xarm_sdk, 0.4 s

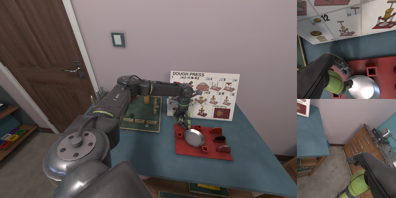R 423 -296 251, 0 0 -100, 100 0 0, 96, tips 15 -12 123, 21 106 124, 4 106 125, -13 107 122, -28 104 102. L 518 249 40, -23 -70 -67, -20 -65 74, 17, tips 15 -32 124, 24 -62 125, 7 -66 125, -10 -40 65, -22 -40 57. Base. Head 51 38. Camera 76 66 575, 50 61 -62, 77 -63 0
right.set_servo_cartesian([423.2, -295.8, 251.2, -179.9, -0.1, 90.0])
right.set_gripper_position(850)
right.move_thumb(15.0, -12.0, 123.1)
right.move_index(21.1, 105.6, 124.2)
right.move_middle(4.0, 106.3, 125.3)
right.move_ring(-12.5, 106.7, 121.6)
right.move_little(-28.1, 104.4, 102.2)
left.set_servo_cartesian([517.8, 248.7, 40.0, 132.4, 0.6, -17.5])
left.set_gripper_position(155)
left.move_thumb(15.1, -31.7, 124.2)
left.move_index(24.1, -62.1, 125.2)
left.move_middle(6.9, -66.2, 125.2)
left.move_ring(-9.6, -40.3, 64.6)
left.move_little(-21.8, -39.9, 57.5)
base.move(0.0, 0.0, 0.0)
head.move(50.8, 38.1)

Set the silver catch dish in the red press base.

right.set_servo_cartesian([422.9, -294.7, 251.2, -179.9, 0.0, 90.0])
left.set_servo_cartesian([519.0, 253.7, 55.1, 132.2, 0.5, -17.5])
left.set_gripper_position(140)
left.move_thumb(15.3, -31.8, 124.2)
left.move_index(24.0, -61.0, 125.2)
left.move_middle(6.8, -63.2, 125.5)
left.move_ring(-9.6, -40.5, 66.0)
left.move_little(-21.5, -39.5, 59.2)
base.move(-0.1, 0.2, 0.0)
